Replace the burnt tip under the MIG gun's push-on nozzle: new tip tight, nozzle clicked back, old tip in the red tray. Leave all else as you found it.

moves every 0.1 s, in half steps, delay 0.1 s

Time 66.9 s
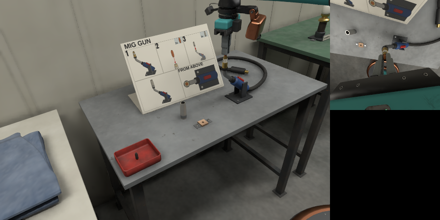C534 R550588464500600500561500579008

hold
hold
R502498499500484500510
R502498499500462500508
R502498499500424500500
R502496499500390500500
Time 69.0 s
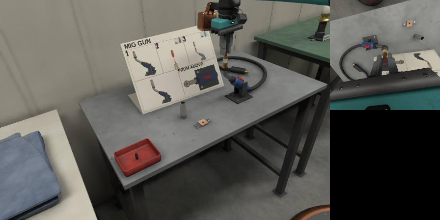C534 R549588464500600500415500447016

R502498499500350500500
R502498499500350500500
R502498499500352500500
R502498499499352498500
R502498499499352498500
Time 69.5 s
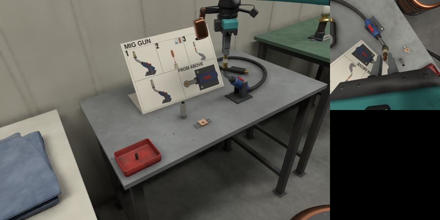C534 R549588464500600501509501400016

R502498499499354498500
R502496499500368500500
R502496499500388500500
R502496499500424500500
hold
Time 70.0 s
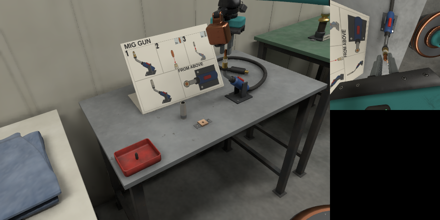C534 R550588464500600501586500448016

R502498499500482500500
hold
hold
hold
R502498499500500500484
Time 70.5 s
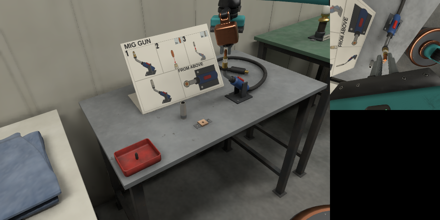C534 R550588464500600501594500466016

hold
hold
hold
R500498497500504500500
R500498497500528500500
R500498497500560500500
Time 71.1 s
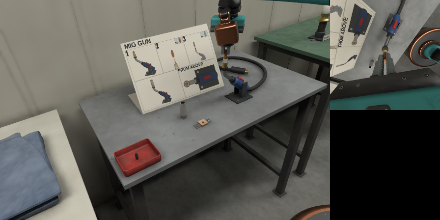C534 R550588464500600500594500465008

R500498497500598500500
R500498497500626500500
R499498498498642501500
R499498498501650502500
R500498500501652502500
